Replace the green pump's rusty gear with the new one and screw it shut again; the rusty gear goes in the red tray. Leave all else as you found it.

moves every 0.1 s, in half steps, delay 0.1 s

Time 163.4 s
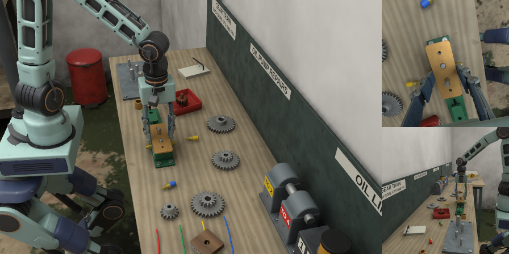C536 R476684495500600499403500477053e404568516

R500502500
hold
hold
R500500500500500500510
hold
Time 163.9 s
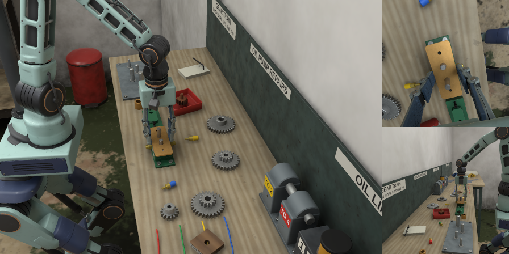C536 R476686495500600499403500477053e406568518

hold
hold
R500488500
R500466503
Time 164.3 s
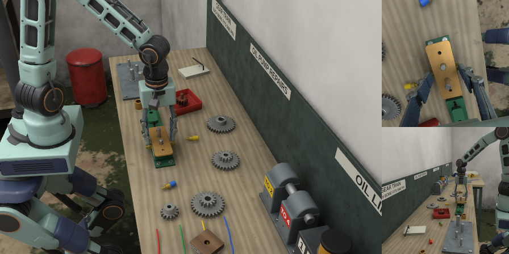C536 R476686495500600499403500477063e406568518

R495448516
R489446538501500502500
R484458562e464502402
R481478584500500500500e480504440
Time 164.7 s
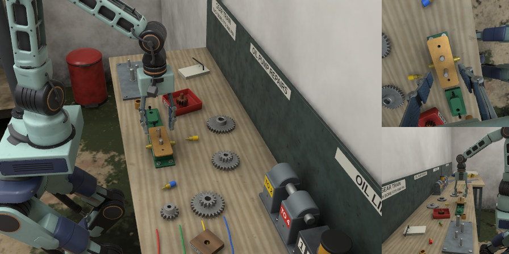C536 R475677500500600500403500477063e397567503

R477494600e492502483
R475500606e500498507
R474510599
R479528586
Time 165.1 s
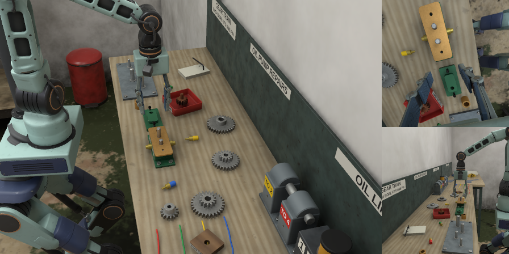C536 R471674521500600499403500477063e395567496

R486540561
R494542532
R499530508
R500514500
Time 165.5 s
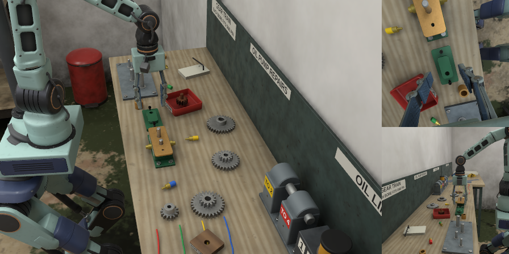C536 R468681534500600499403500477063e397567507

hold
hold
hold
R501522502500500500482
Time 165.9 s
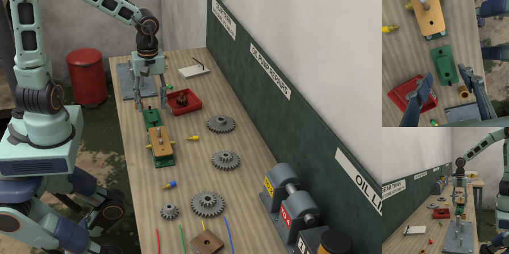C536 R468683534500600500403500477063e398567508

R501542502
R501542502
R500532500
R499518498
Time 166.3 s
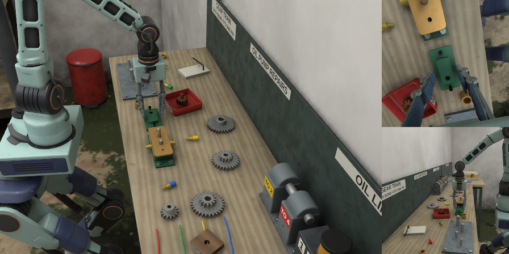C536 R468690535500600500403500477045e400567516

hold
hold
hold
R500500500500500500474
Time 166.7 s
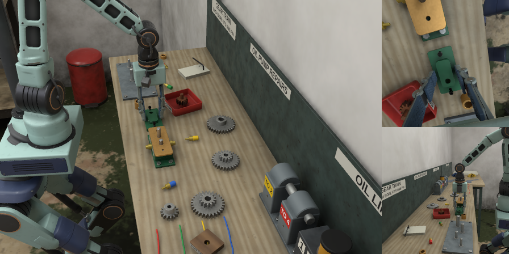C536 R468692534500600500403500477045e400568518

hold
hold
hold
hold
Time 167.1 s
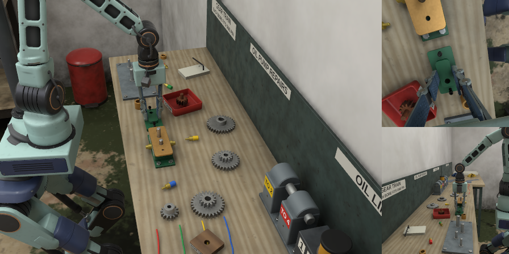C536 R468692534500600500403500477031e400568518

hold
R501496502
R501474502
R500446500
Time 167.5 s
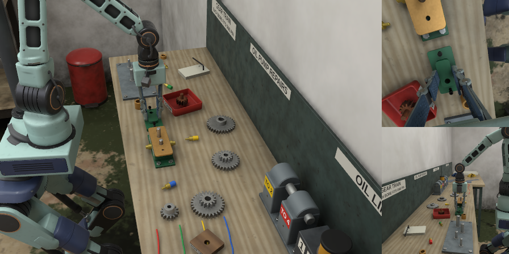C536 R468692534500600500403500477031e400568518

R501426492
R504418479
R512424456e484504419
R517438430e486506431
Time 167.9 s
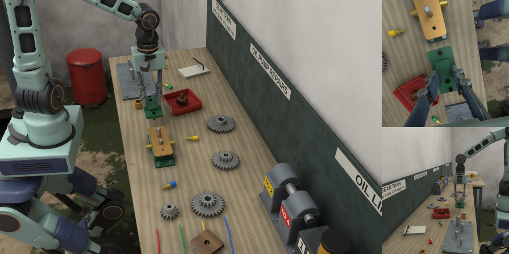C536 R469676531500600500403500477031e396567503

R522462406e488506451
R525482394e491504472
R526492388e498502487
R524498395497500500500e505500504
